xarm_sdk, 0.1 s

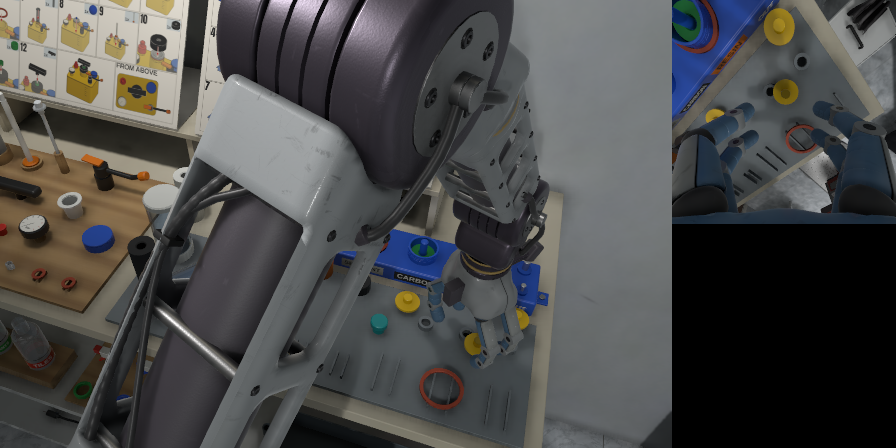R 780 -201 75, 5 -4 -100, -65 -76 0, 64, tips 18 -40 147, 18 40 146, -18 40 147, -18 -40 147. Camera 287 -162 748, 66 21 -72, 32 -95 2
arm.set_servo_cartesian([780.0, -201.0, 74.6, -179.8, -3.4, -40.9])
arm.set_gripper_position(435)
arm.move_thumb(18.4, -40.3, 146.6)
arm.move_index(18.4, 40.2, 146.2)
arm.move_middle(-18.4, 40.2, 146.8)
arm.move_ring(-18.4, -40.0, 146.6)

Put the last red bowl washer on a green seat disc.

arm.set_servo_cartesian([737.9, -199.8, 59.6, -179.8, -2.9, -40.4])
arm.set_gripper_position(437)
arm.move_thumb(18.4, -40.5, 146.6)
arm.move_index(18.4, 40.5, 146.3)
arm.move_middle(-18.4, 40.6, 146.9)
arm.move_ring(-18.4, -40.1, 146.5)
